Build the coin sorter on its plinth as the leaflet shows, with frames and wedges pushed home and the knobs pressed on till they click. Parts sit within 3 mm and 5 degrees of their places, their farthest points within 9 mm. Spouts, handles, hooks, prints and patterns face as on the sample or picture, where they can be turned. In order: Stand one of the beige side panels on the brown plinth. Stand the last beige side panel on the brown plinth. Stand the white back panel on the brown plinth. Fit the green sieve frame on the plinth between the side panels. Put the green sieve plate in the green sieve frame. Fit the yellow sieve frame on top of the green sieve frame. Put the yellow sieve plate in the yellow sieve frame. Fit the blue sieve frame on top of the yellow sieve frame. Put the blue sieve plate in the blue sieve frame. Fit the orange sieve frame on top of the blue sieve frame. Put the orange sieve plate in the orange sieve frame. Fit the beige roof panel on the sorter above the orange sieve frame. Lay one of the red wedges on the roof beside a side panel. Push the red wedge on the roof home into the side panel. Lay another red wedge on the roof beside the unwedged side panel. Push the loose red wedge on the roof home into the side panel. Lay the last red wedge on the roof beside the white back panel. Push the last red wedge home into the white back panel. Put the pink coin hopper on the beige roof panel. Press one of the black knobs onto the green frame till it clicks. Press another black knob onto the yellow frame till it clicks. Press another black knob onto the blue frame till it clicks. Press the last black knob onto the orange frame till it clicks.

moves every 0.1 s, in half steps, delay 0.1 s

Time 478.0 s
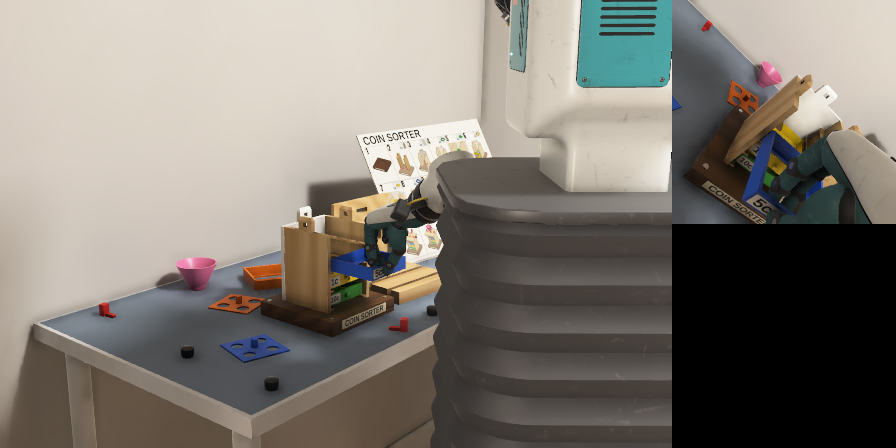C514 R517597575492596526428476565000t515538624i524552625m506553625r490543556l478542551e618547546

hold
R487498507
R474500519
R460500530
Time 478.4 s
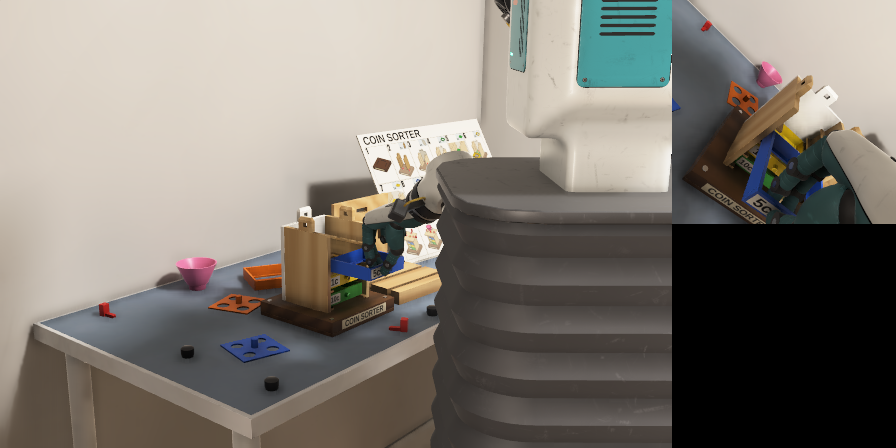C514 R515597577492596526428476565000t515538624i524552625m506553625r490543556l478542551e616548550

R451498536
R448498539
R450498539
R455498535
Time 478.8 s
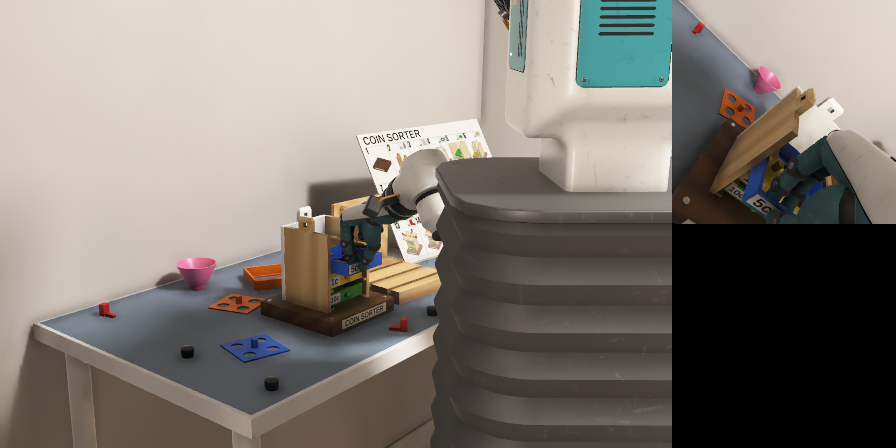C514 R506598584492596526428477565000t515538624i524552625m506553625r490543556l478542551e609550559

R462496530
R472496519
R482498512
R491498504
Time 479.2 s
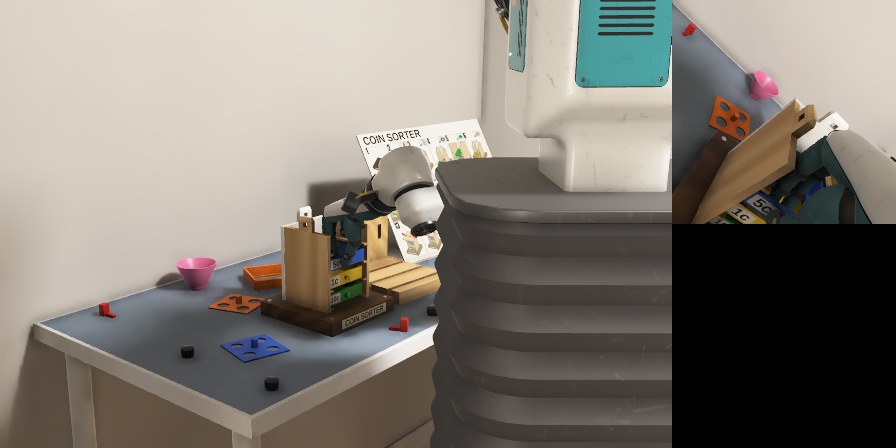C514 R499598590492596526428477565000t515538624i524552625m506553625r490543556l478542551e602550568

hold
hold
Rt501508498i499496499m500495498
Rt500503499i500499499m500498499
Rt500499500i500501500m500501500
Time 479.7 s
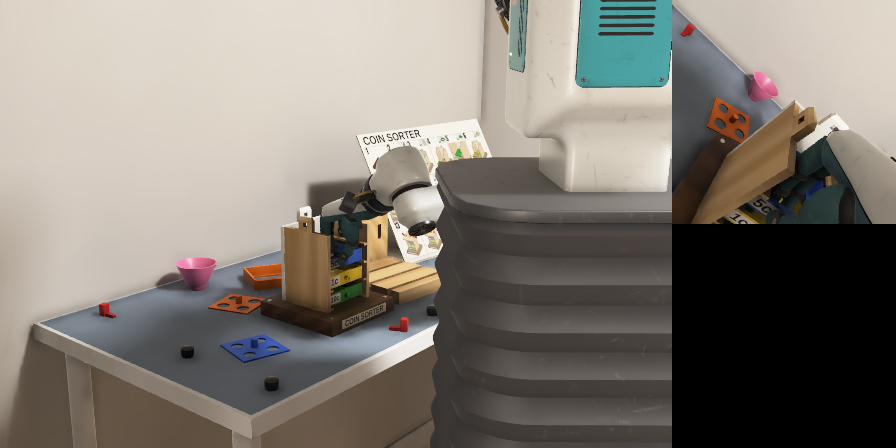C514 R499598591492596526428476565000t515537624i524552626m506553626r490543556l478542551e601550569

Rt500497500i500503500m500503500
Rt500495500i500505500m500505500
Rt500494500i500508500m500507500r500498503l500499504
Rt500498500i500506500m500505500r500497504l500499503
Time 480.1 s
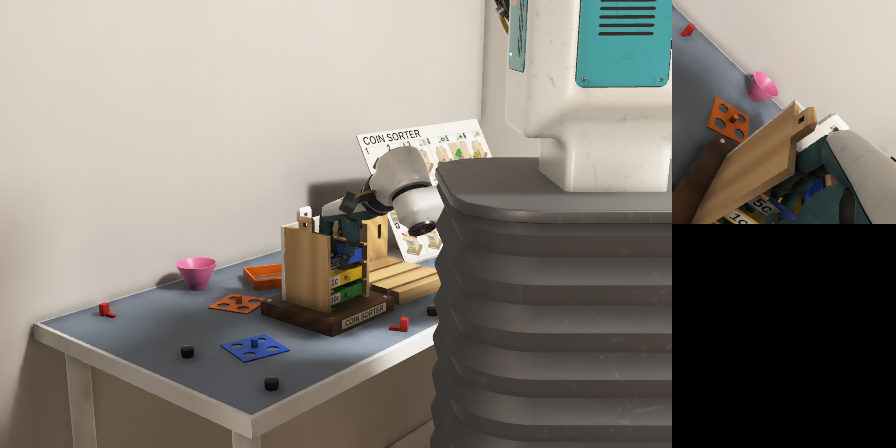C514 R499598591492596526428476565008t515534624i524556625m506557625r490543556l478542551e601550569

Rr500499505l501498506
R498496499r500499503l501499503
R498484499
R499472496r500500502l500500502
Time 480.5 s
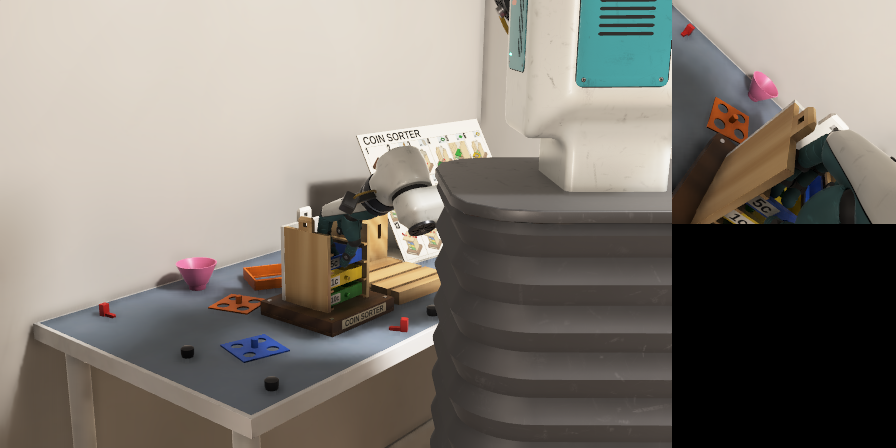C514 R499597591492596526428476565013t515533624i524561625m506561625r490541561l478539556e601550569

R511472485r500500502
R525480475r500500502
R544486459r500500502l501500502
R555490448r500500502
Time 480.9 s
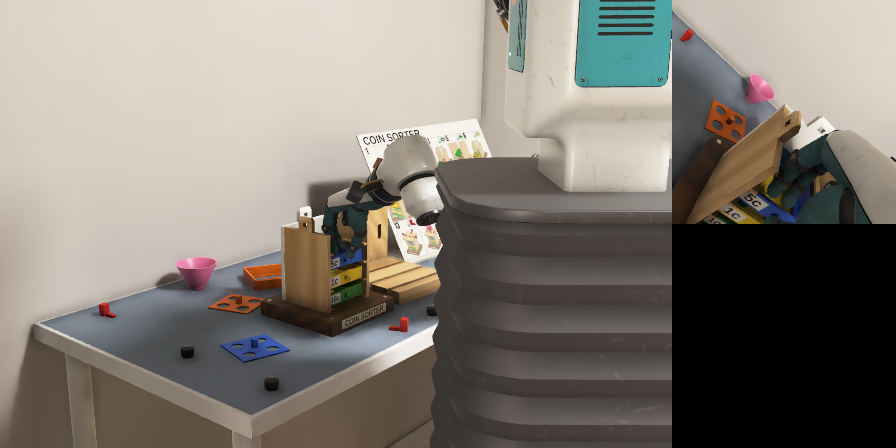C514 R504593586492596526428476565013t515533624i524561625m506561625r490541564l478539558e606548568

R550494453r500500502
R535496465
R514498482
R502498493
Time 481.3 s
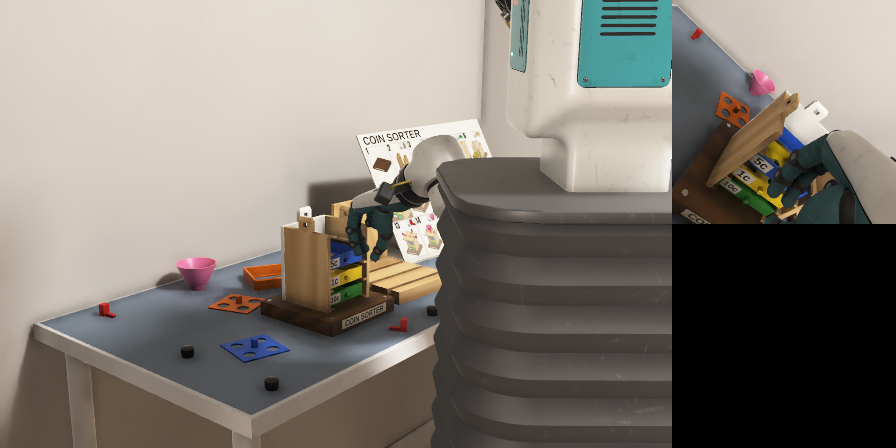C514 R512592579492596526428476565013t515533624i524561625m506561625r490541566l479539559e613548558

hold
hold
hold
R499502488500496500500t500497500i499503500m500503500
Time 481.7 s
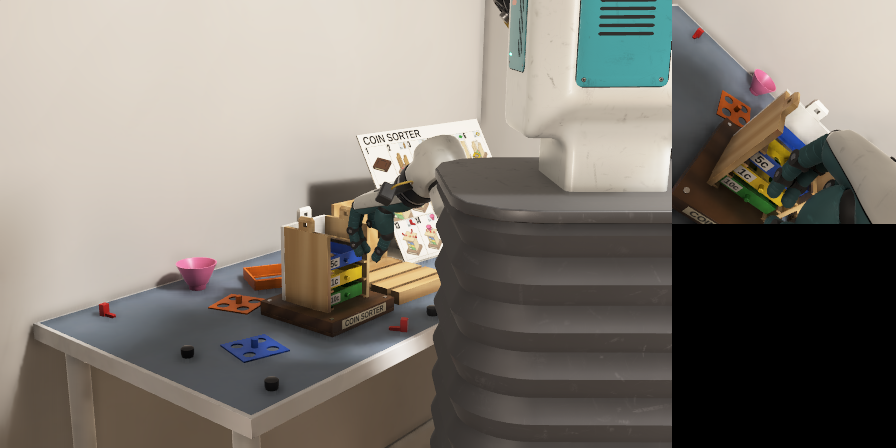C514 R512592579492596526428476565013t515533624i524561625m506561625r490541566l479539559e614548557

R499506480500490500500
R499514469500480498500m500503500
R497518460501472496500
R489522455501468496500
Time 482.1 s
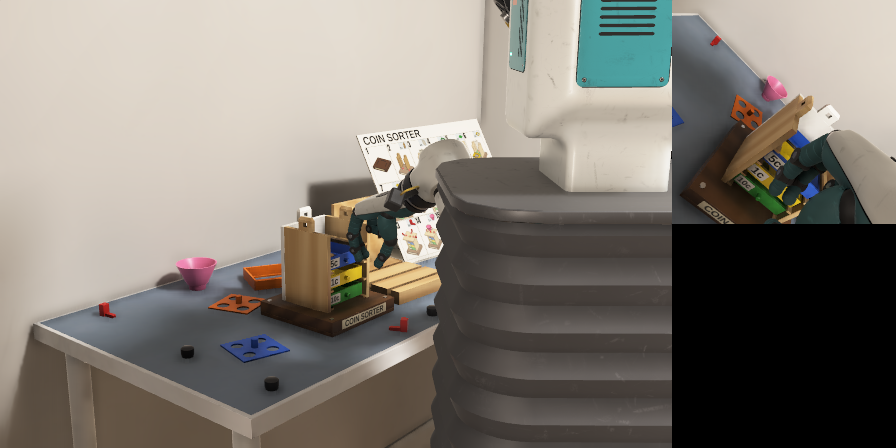C514 R512594575490596525422477558019t515530624i523564625m506564625r490541566l479539559e616548553

R481522455501466498500
R474524459501464498500
R466524463501462496500
R459524467501462496500
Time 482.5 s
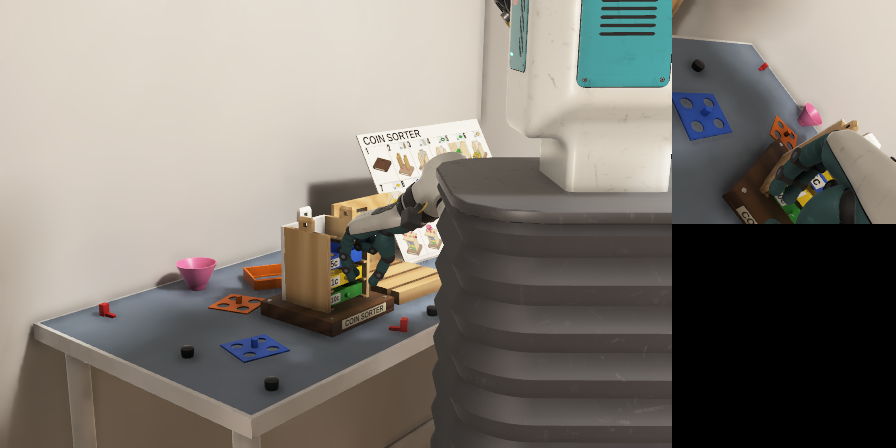C514 R508599567487596524409478537019t515530624i523564625m506564625r490541566l479539559e616550544

R453524468501462496500
R446524474499464496500
R439522478499464496500
R432524481501464496500
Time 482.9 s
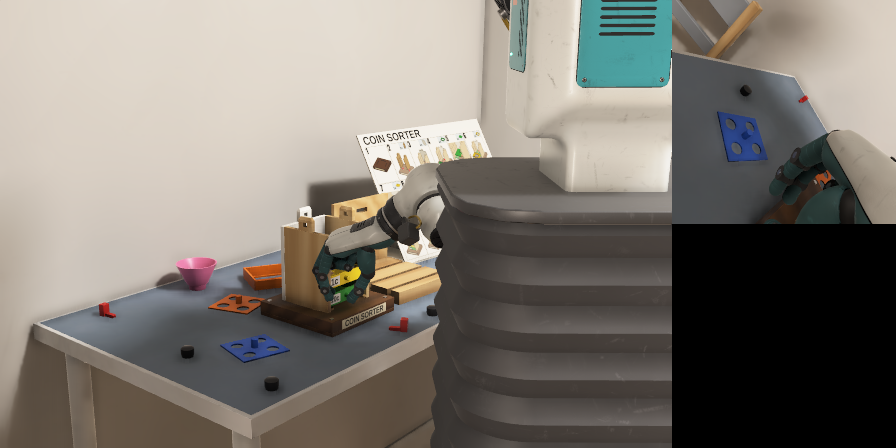C514 R498605561484597520402481512019t515530624i523564625m506564625r490541566l479539559e610555543

R424524485501462496500
R415524489501462496500
R410524493501464498500
R411522497501466498500
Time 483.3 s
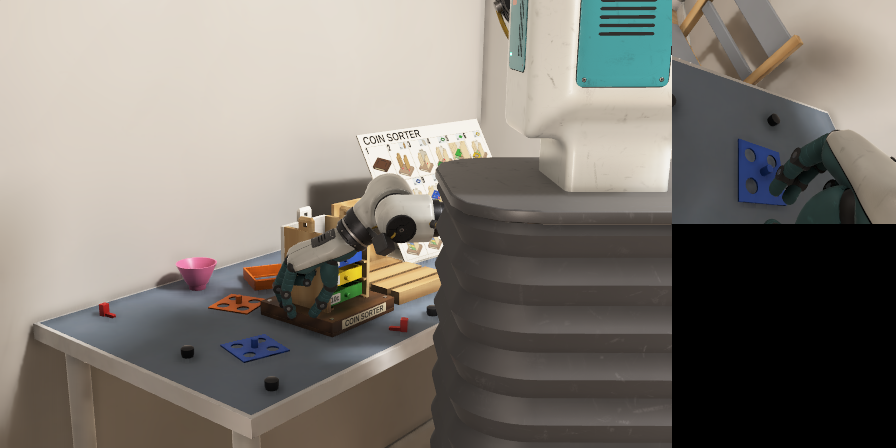C514 R483610558482597516402484486019t515530624i523564625m506564625r490541566l479539559e596562547

R416518500501470498500
R434512501501478498500
R457508500500486498500
R479502499500492498500
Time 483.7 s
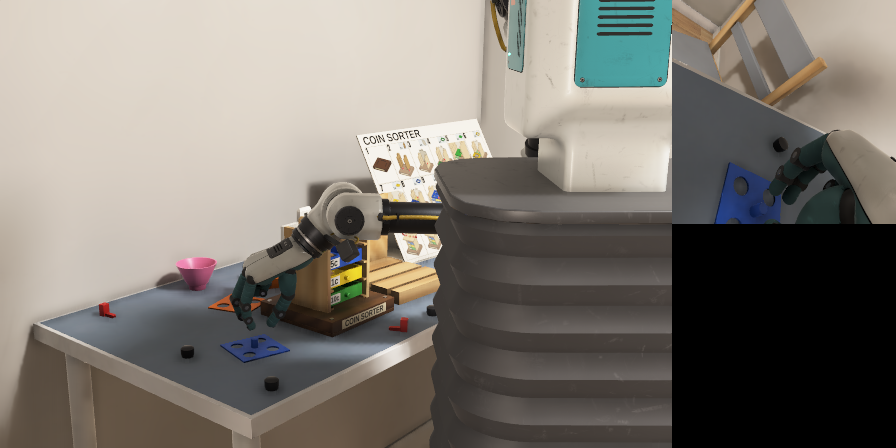C514 R467614558481597514406486468019t515530624i523564625m506564626r490541566l479539559e578566551

hold
hold
hold
hold
hold
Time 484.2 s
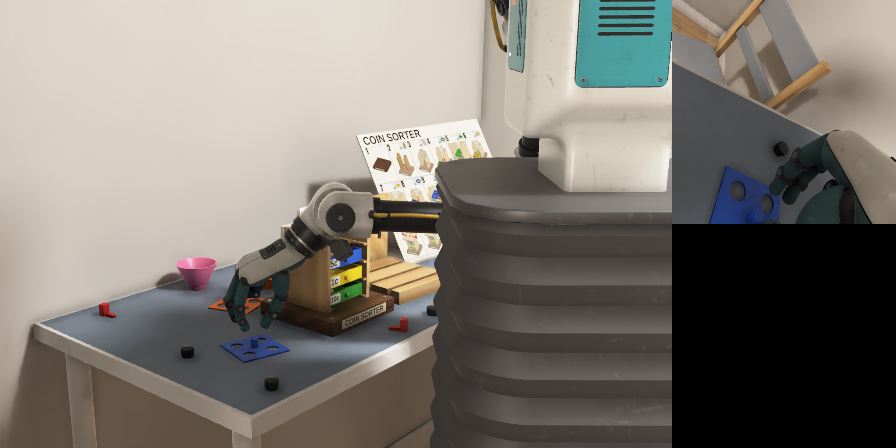C514 R466614559481597513407487465019t515530624i523564625m506564626r490541566l479539559e575566552

R500498500
hold
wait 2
R501508498
R501518498500500502500
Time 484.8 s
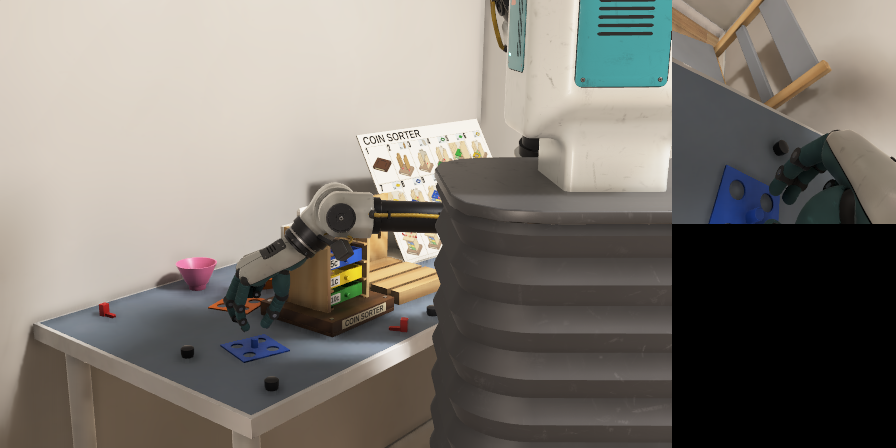C514 R466615559481597513407486466019t515530624i523564625m506564626r490541566l479539559e575566552

R501524498
R500524498
R500522498
R500518498
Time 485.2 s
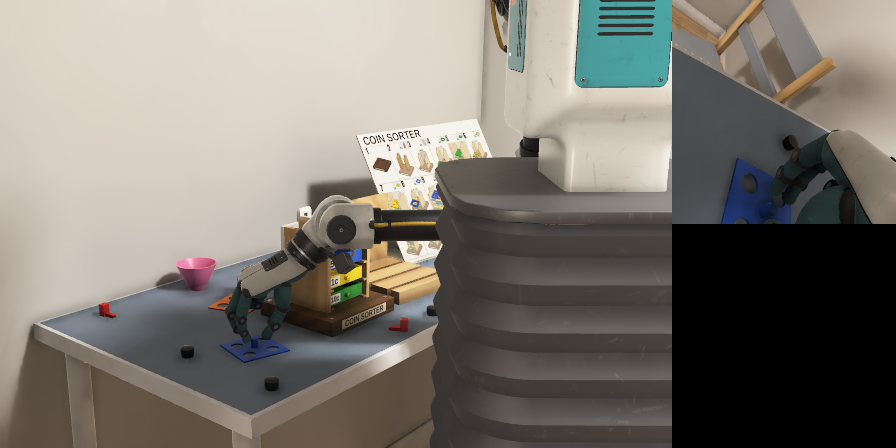C514 R466620559480597513407486466019t515530624i523564625m506564626r490541566l479539559e575566551

hold
R500502498
Rt501504501i500495500m500495500
hold
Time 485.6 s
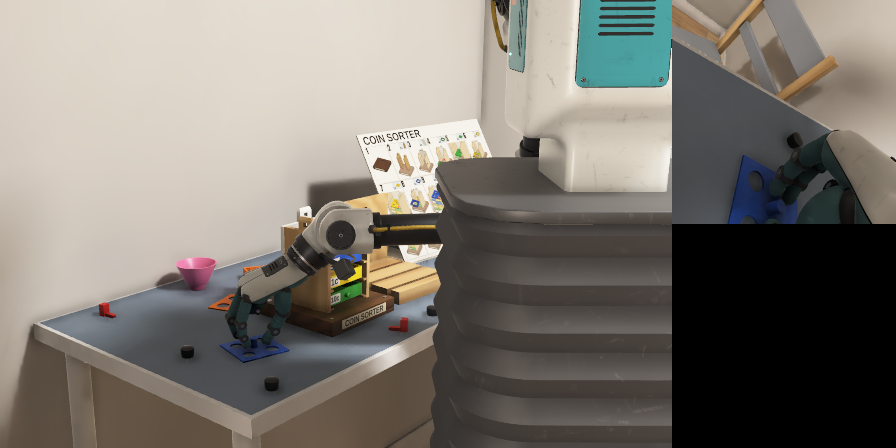C514 R466621559480597513407486466019t514530624i523564625m506564626r490541566l479539559e575567550

Rt501505500i500495500m500494500
Rt501506500i500494500m500499500
Rt501506500
Ri500500499m500500499
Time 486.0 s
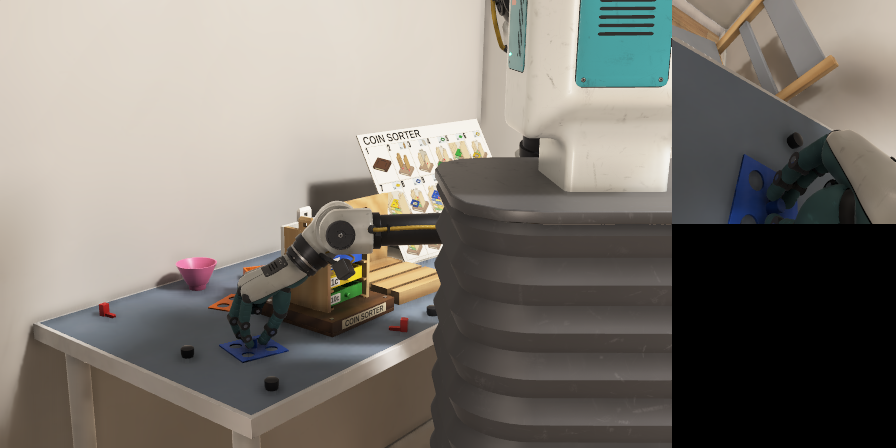C514 R466621559480597513407486466008t514536625i524558626m506560626r490541566l479539559e575567550

Rt501505500i500501499
Rt501504499i500496499m500497499
Rt501504498i499493499m500495499r500500498l500500498
Rt501504498r500500497
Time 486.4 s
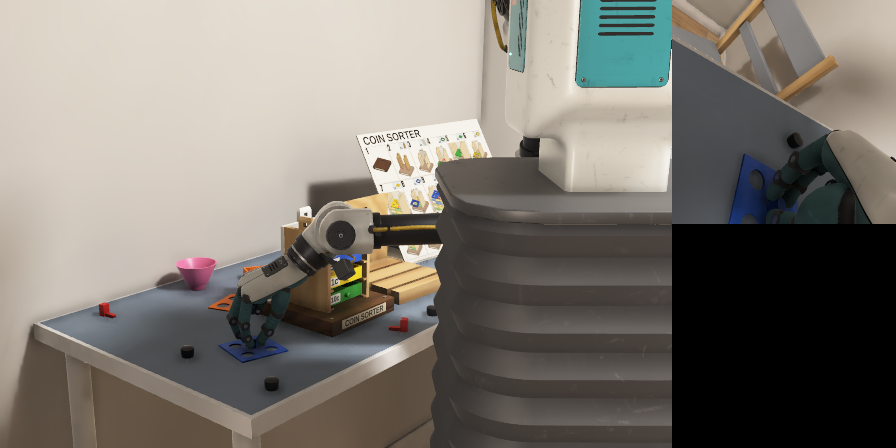C514 R466621559480597513407486466005t514539625i524557626m506561626r490541566l479539559e575567550

Rl500500497
Rt501506498r500500497
Ri500497499l501500498
hold
R500492498r500501498l500501498
R500478498
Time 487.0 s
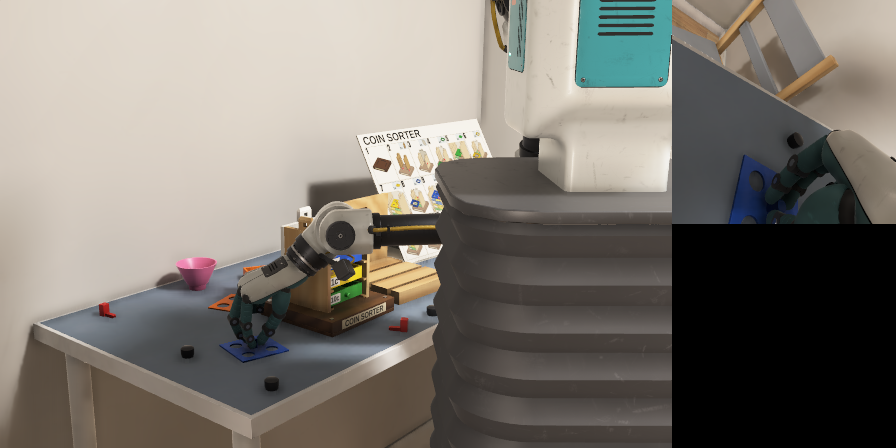C514 R466622559480597513407485466004t514538624i524555626m506559626r490540561l479539556e575567550

R503462497500502500500
R512452497500504500500
R532456494499510496500
R556466495500516490500
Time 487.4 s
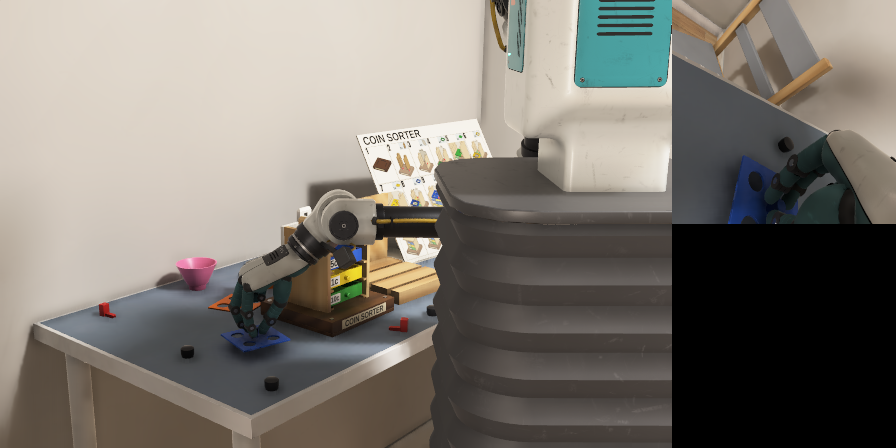C514 R467616559480597513407486467004t514538624i524555626m506559626r490541560l478540554e577566551

R577472494499524486500
R587474495498530484500
R590474497498534484500
R584474500499534486500
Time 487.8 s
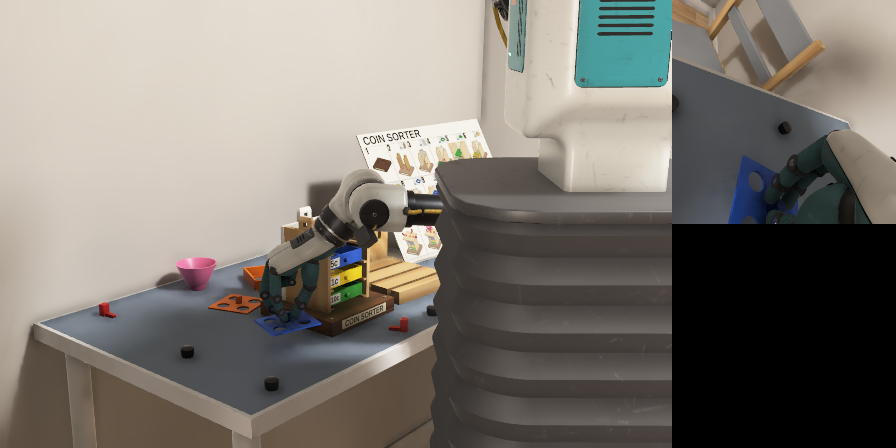C514 R482610558491598515402493482004t514538624i524555626m506559626r490541560l478540554e589564550

R577472504501536487500
R568474508502536489500
R560476510502536493500
R557476513503538495500
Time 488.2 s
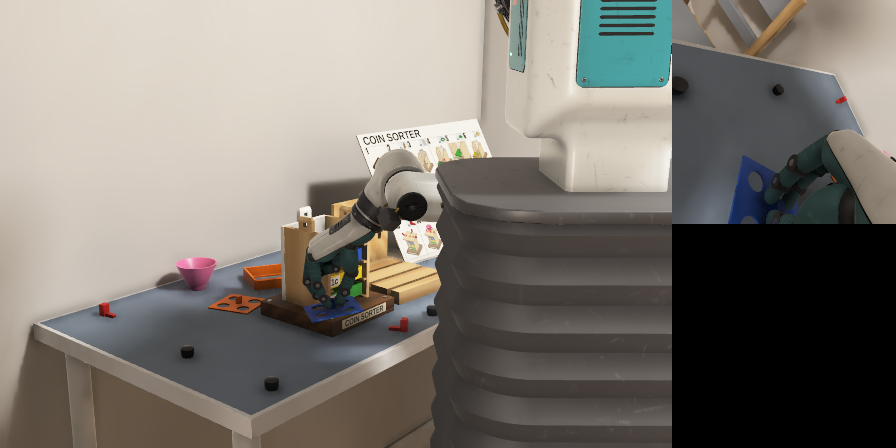C514 R499605559503599515400502507004t514538624i524555626m506559626r490541560l478540554e600560547

R551476515505538495500
R545476518505538497500
R538478520506536501500
R534478521507536502500
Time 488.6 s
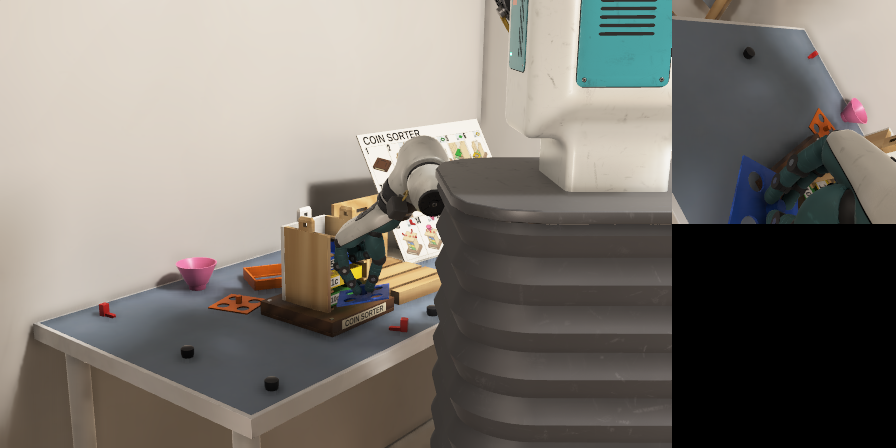C514 R510600562509598516406504533004t514538624i524555626m506559626r490541560l478540554e608557542

R530478522507536502500t502506498i499497499
R526478525507536504500
R521478526508536506500
R517478529508536508500
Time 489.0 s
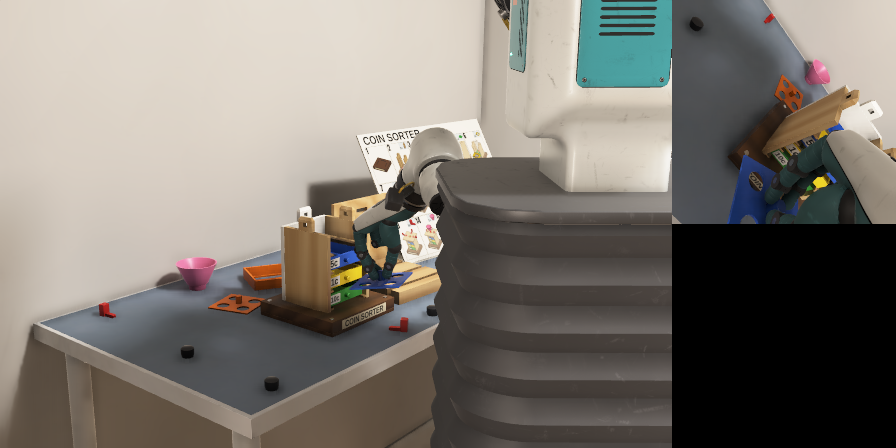C514 R517596567511598517417499556004t515538624i524555626m506559626r490541560l478540554e611554541

R511478528509534510500
R507480529509532510500
R499486531508526508500
R486492534506520507500
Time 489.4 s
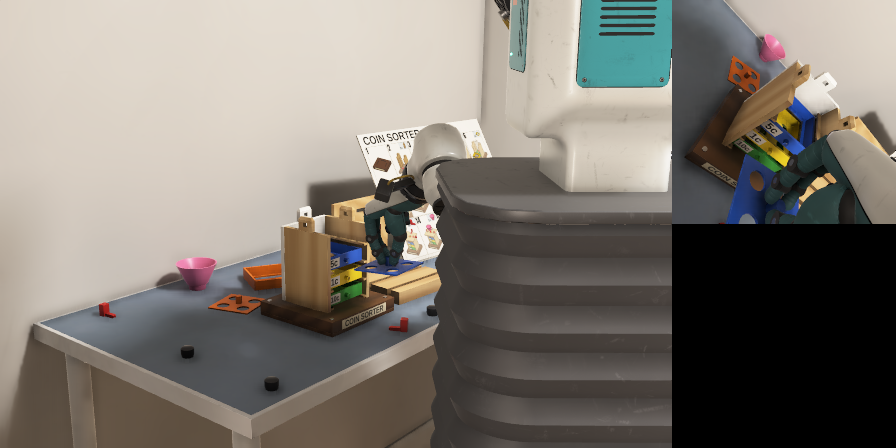C514 R520592574508598520434491574004t515538624i524555626m506559626r490541560l478540554e612554543

R475498533505514503500
R470504528
R478504518
R487500507
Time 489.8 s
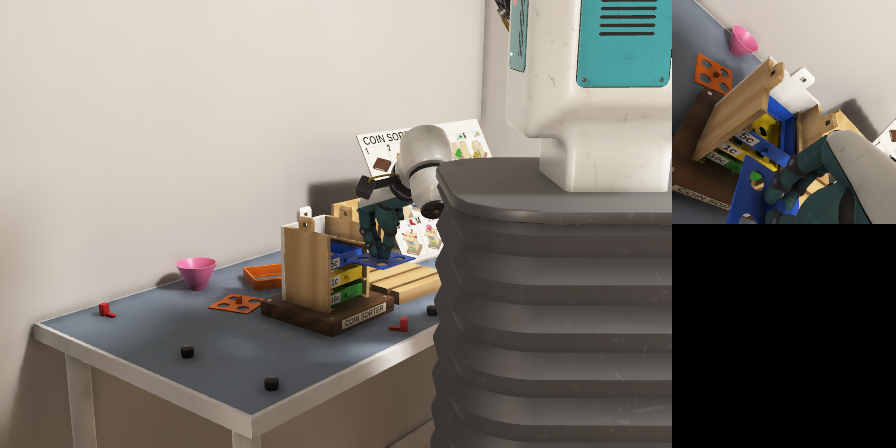C514 R516592581508597522442486581004t515538624i524555626m506559626r490541560l478540554e607555552

hold
R499498496
hold
hold
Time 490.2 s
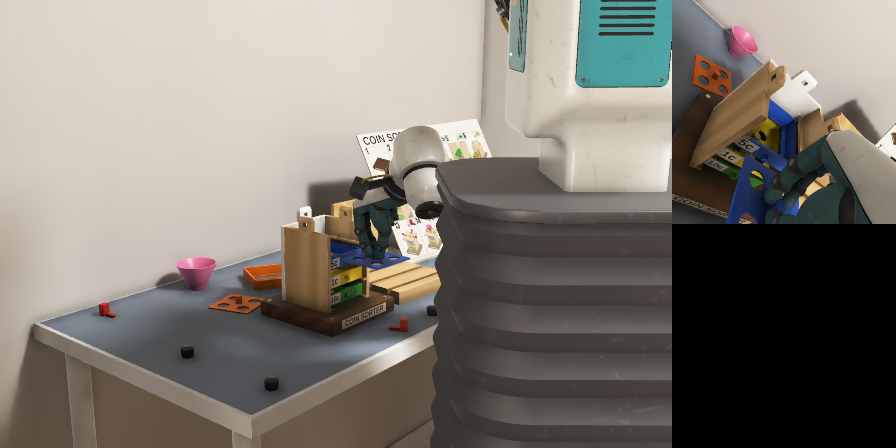C514 R515592582508597522442486580004t515538624i524555626m506559626r490541560l478540554e606554554

hold
R495498497
hold
hold
R497498497
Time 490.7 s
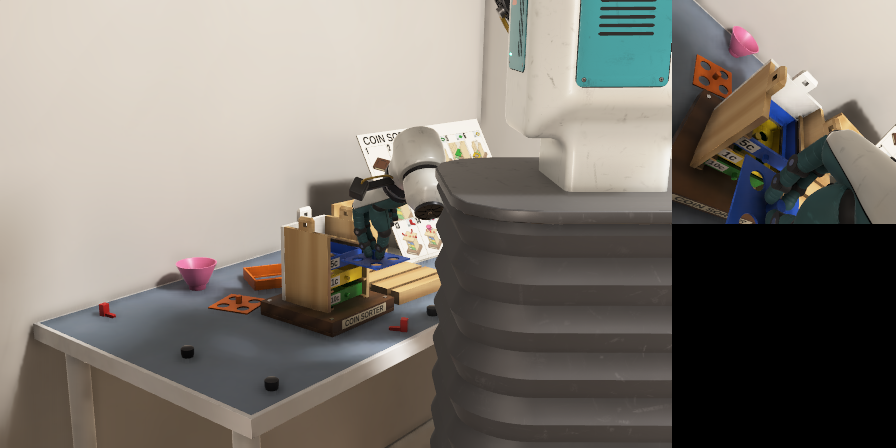C514 R515592582508597522442486580004t515538624i524555626m506559626r490541560l478540554e605555554

hold
hold
R494498499500498502500
R492498500500494502500t500506498
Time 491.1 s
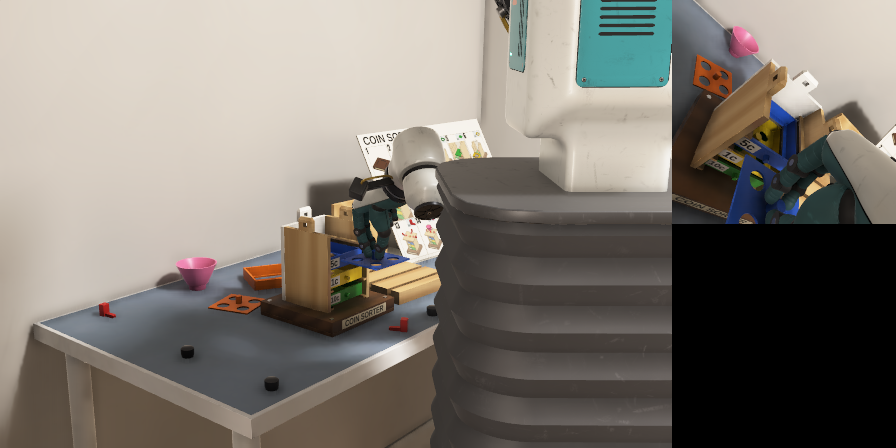C514 R514592582508597522442486580004t515538624i524555626m506559626r490541560l478540554e605555554

R490500500500492502500
R488500501499492502500
R486498503499494502500
R487498505500494500500
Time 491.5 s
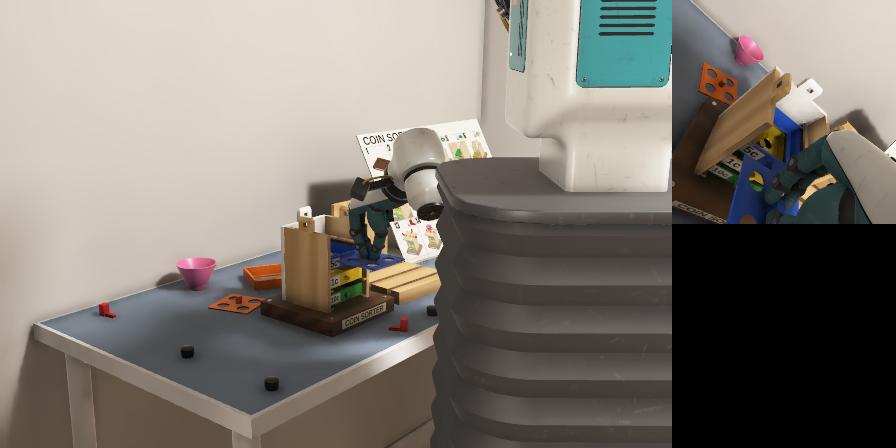C514 R512593583505597522438485577004t515538624i524555626m506559626r490541560l478540554e606553557

R487498505
R487496505
hold
R496498499
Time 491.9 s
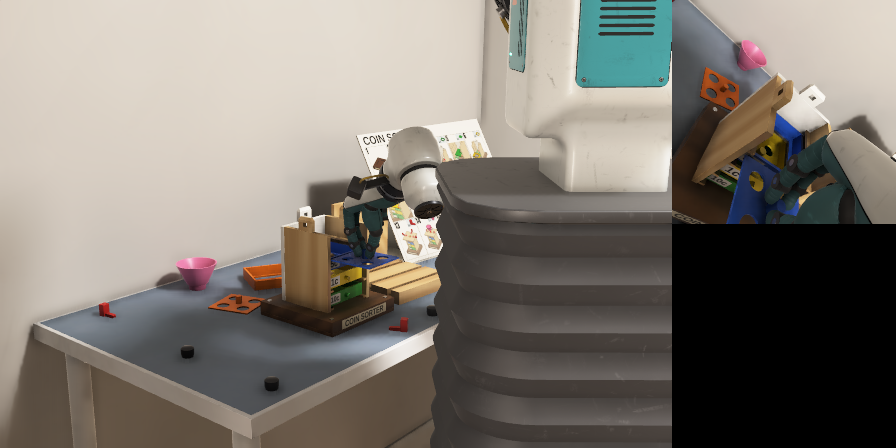C514 R510592584504597522437486576004t515538624i524555626m506559626r490541560l478540554e604552561

hold
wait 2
R498494499500502502500
R498492499
R498492499500502500500
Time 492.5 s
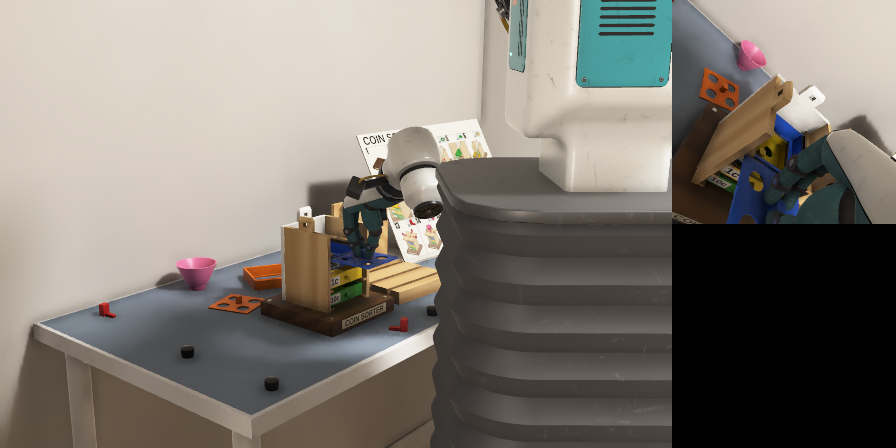C514 R510592584504597522437485576004t515538624i524555626m506559626r490541560l478540554e604552561

R498492499500502500500
R494494499500502500500
R489496505
R484498510
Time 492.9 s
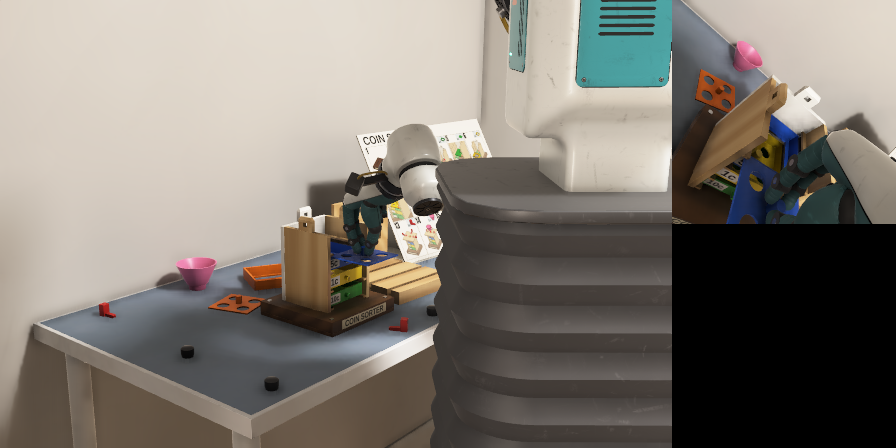C514 R510591585504597522438485577004t515538624i524555626m506559626r490541560l478540554e603552562

R479498515
R470500522
R461500528
R455498534
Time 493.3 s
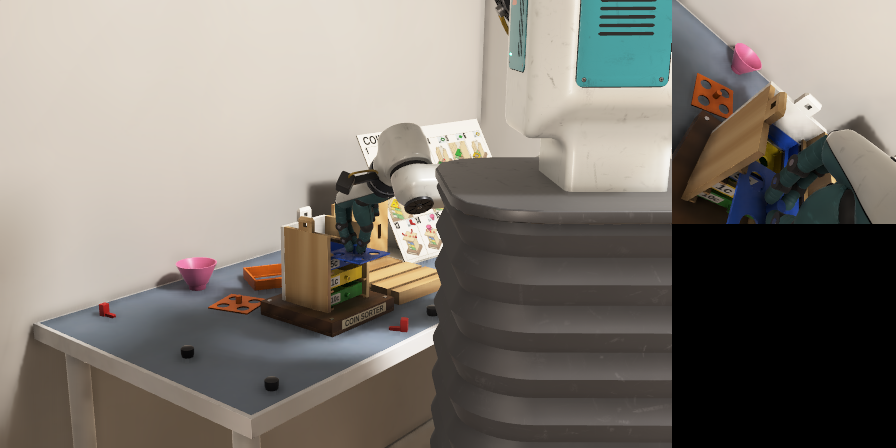C514 R506591588504598522438485577004t515538624i524555626m506559626r490541560l478540554e599552567

R453498536
R455498534
R460498530
R468496522
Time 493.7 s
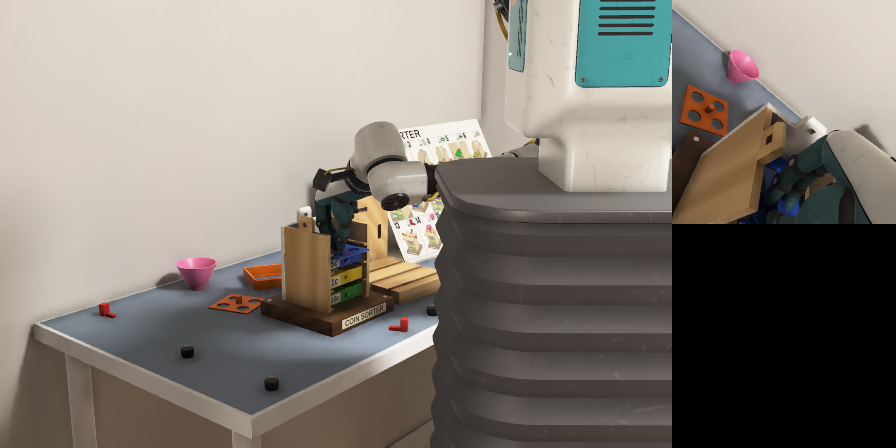C514 R496592597504598522439485577004t515538624i524555626m506559626r490541560l478540554e589551576

R479496513
R489498505500500502500
R496500501501500504500
R501500498501500506500
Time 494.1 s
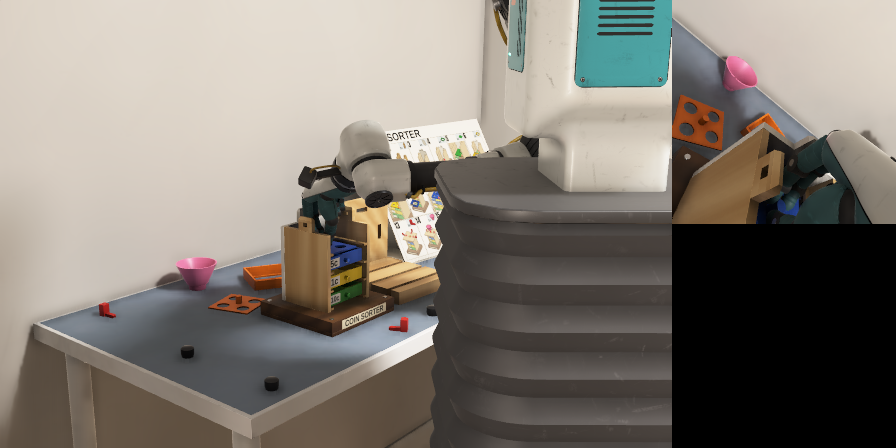C514 R493592599504598522439485578004t515538624i524555626m506559626r490541560l478540554e587551577

hold
R500498498499500504500
R500498498499500504500
R501498498
